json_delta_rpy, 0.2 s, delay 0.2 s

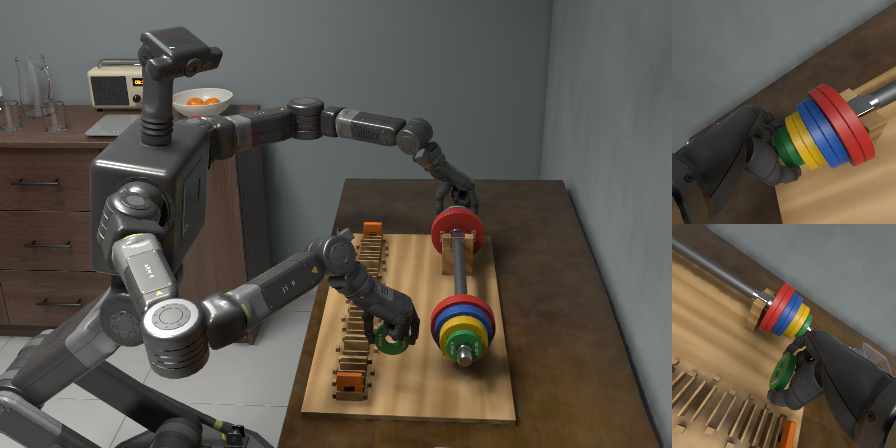R 537 -245 102, 0 14 -99, 100 2 0, 38, tips 15 11 124, 15 83 125, 6 45 63, -10 43 56, -22 41 51. L 664 303 99, 0 -14 -99, -100 -1 0, 39, tips 16 -9 125, 15 -82 125, 6 -45 63, -11 -43 56, -22 -42 51. Base. Camera 615 -1563 951, -12 90 -42, 99 11 -3

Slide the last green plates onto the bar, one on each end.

{"right": {"position": {"x": 25.9, "y": -33.5, "z": -0.1}, "grip": 0.24}, "left": {"position": {"x": -0.4, "y": -0.3, "z": 0.3}, "grip": 0.25}}
